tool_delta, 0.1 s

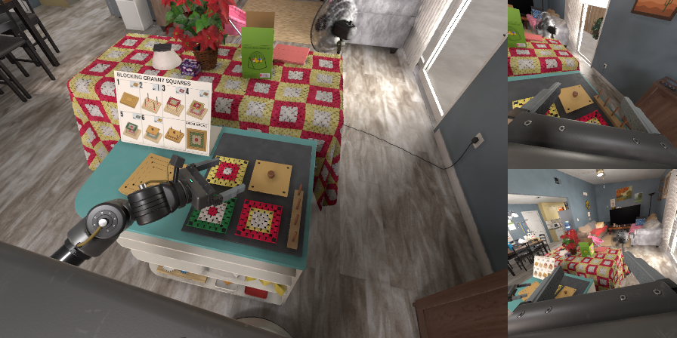R 520 182 210, -25 7 97, 96 -6 25, 110. L -73 519 388, 76 27 59, 63 -5 -78, 110. Base. Camera 1584, 0 79 62, 100 0 0

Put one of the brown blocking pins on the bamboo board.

R500500500500500500500 L486552536492490497500 B500500500
